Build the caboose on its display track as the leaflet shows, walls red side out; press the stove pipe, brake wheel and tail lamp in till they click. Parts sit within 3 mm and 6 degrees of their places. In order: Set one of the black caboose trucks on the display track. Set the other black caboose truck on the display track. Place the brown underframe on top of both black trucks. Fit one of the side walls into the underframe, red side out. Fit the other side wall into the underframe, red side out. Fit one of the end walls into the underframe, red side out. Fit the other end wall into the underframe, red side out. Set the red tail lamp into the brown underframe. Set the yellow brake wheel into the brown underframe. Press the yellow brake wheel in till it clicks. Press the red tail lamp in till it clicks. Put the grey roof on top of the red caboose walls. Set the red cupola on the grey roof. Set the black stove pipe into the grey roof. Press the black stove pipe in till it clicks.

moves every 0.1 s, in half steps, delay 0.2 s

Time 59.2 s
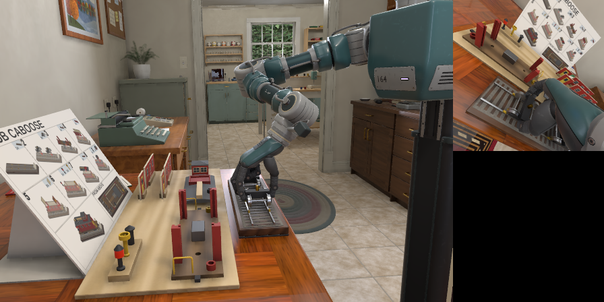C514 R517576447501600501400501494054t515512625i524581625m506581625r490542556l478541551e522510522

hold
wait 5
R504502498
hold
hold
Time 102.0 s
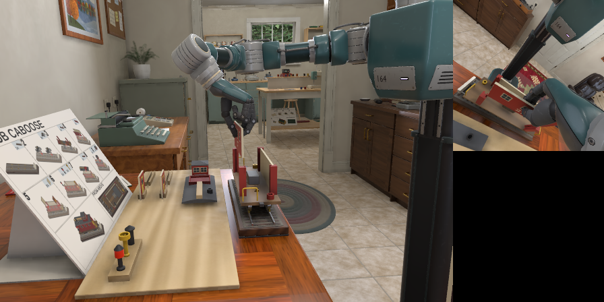C514 R508540464504600496600497506000t515539624i525553625m506553624r491540559l480538554e520495526

R501506498
R500510497502502501500
R500512497504502501500
R501510498
hold
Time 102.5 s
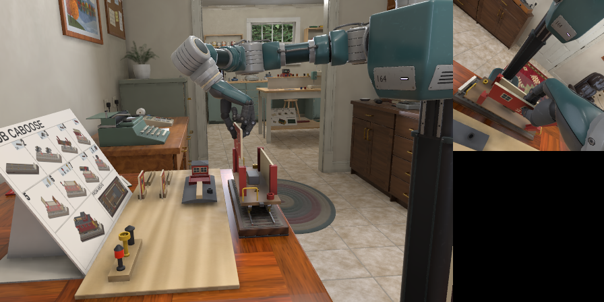C514 R507542464503600497600497505000t515539624i525553625m506553624r491540559l480538554e520495526

hold
hold
R501502498
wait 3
R503504497
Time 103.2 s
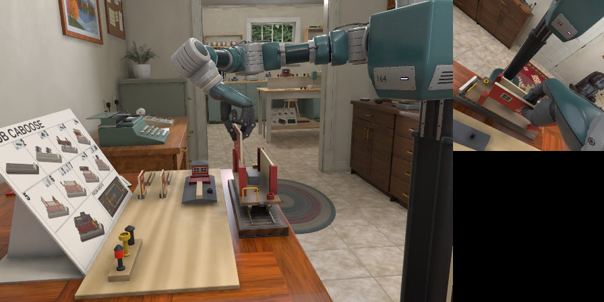C514 R507543464503600498600497505000t515539624i525553625m506553624r491540559l480538554e520496525

R504506498
R504508498
R503508500
R502508501
R502506501
